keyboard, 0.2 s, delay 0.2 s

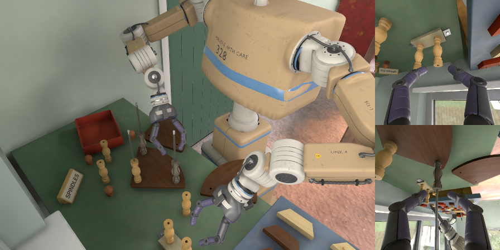R -52 641 618, 24 77 -60, 93 -1 37, 42, tips 0 -30 146, 0 29 147. L 30 659 341, -60 77 -24, 37 0 -93, 42, tips 0 30 146, 0 -29 147. Base. Camera 802, 0 66 75, 100 0 0

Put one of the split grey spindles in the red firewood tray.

R> d4 f13 s9 x8
